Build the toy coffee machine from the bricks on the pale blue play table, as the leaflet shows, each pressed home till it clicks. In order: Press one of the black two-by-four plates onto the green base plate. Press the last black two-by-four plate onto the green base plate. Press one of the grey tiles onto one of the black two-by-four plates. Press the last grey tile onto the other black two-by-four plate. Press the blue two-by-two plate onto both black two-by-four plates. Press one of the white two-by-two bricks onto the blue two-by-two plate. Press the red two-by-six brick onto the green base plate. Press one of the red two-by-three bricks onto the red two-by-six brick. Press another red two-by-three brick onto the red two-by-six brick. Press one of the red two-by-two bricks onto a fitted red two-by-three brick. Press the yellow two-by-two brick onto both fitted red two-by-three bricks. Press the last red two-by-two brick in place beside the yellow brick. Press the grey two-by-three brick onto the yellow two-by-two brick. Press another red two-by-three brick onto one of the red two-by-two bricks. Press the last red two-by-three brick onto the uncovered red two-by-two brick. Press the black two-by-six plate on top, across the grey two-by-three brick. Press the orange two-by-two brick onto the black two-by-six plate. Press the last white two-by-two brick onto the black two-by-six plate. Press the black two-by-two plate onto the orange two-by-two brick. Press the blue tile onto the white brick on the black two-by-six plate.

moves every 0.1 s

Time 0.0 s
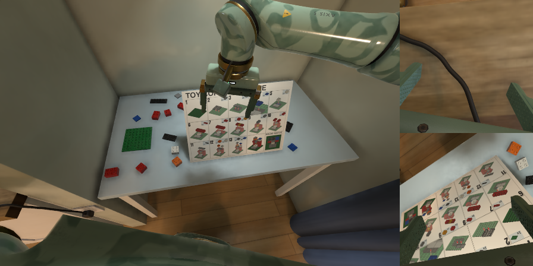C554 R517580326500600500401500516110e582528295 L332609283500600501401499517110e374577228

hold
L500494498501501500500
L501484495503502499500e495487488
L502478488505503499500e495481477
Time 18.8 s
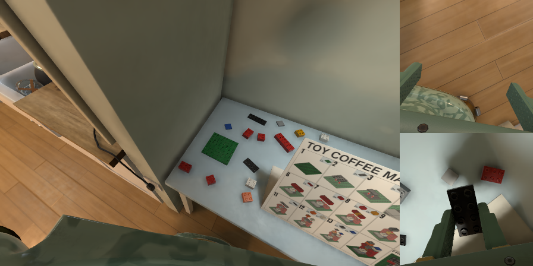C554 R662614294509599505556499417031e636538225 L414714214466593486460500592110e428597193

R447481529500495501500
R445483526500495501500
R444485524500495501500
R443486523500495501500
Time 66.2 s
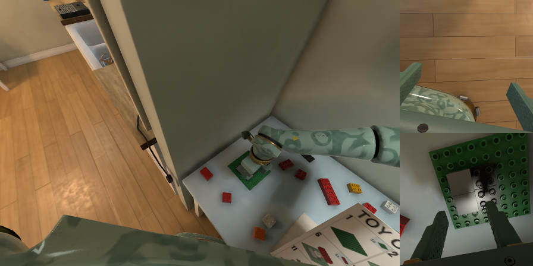C554 R547642308500600500581500559049e606556280 L415715214466593486460500592110e428597193

R500464500
R500478500
R500495500
hold
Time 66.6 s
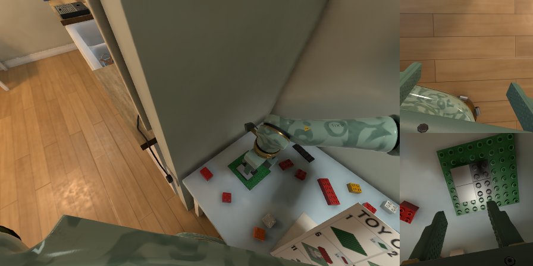C554 R547632308500600500581500559052e608551280 L415715214466593486460500592110e428597193

hold
hold
hold
B499504493
B498510480
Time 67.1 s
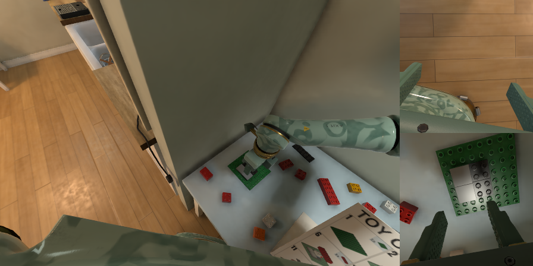C554 R546633308500600500581500559052e607551280 L414715214466593486460500592110e428597193

B497517466
B496524454
B495530442
B494534433
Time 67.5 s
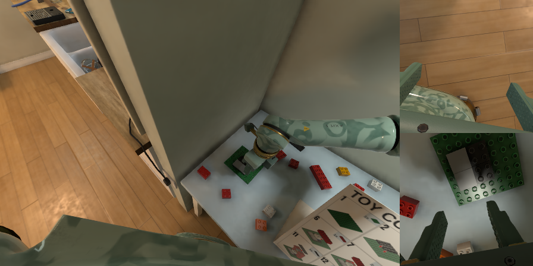C554 R547633308500600500581500559052e607551280 L414715214466593486460499592110e428597193

B494537427
B494539423
B494540423
B494539425
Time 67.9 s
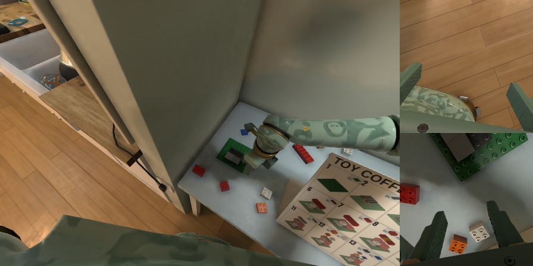C554 R547633308500600500581500559052e607551280 L414715214466593486460500592110e428597193

B495535432
B495531440
B496526450
R500500500 B497519462
